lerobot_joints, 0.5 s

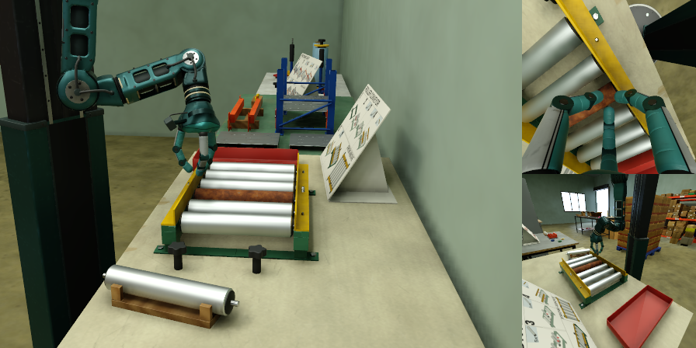R joints -51 -15 122 -40 -102 -108, 261 112 153, -4 -4 -100, -83 55 1, 21, tips 0 -19 152, 16 9 152, -16 9 152. Torso joints 845. Base. Camera 1078 -813 551, -53 78 -32, 82 57 1
{"j1.pos": -50.6, "j2.pos": -14.8, "j3.pos": 122.1, "j4.pos": -40.3, "j5.pos": -101.9, "j6.pos": -107.7, "grip.pos": 14, "thumb_x.pos": 0.0, "thumb_y.pos": -19.0, "thumb_z.pos": 152.2, "index_x.pos": 16.2, "index_y.pos": 9.4, "index_z.pos": 151.9, "middle_x.pos": -16.3, "middle_y.pos": 9.4, "middle_z.pos": 152.1, "t1.pos": 845.0, "forward.pos": 0.0, "left.pos": 0.0, "turn_left.pos": 0.0}

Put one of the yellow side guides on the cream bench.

{"j1.pos": -66.4, "j2.pos": -13.1, "j3.pos": 114.8, "j4.pos": -39.5, "j5.pos": -105.4, "j6.pos": -94.3, "grip.pos": 15, "thumb_x.pos": 0.0, "thumb_y.pos": -18.9, "thumb_z.pos": 152.7, "index_x.pos": 16.7, "index_y.pos": 9.9, "index_z.pos": 152.1, "middle_x.pos": -17.1, "middle_y.pos": 9.6, "middle_z.pos": 152.4, "t1.pos": 845.0, "forward.pos": -0.1, "left.pos": 0.0, "turn_left.pos": 0.0}
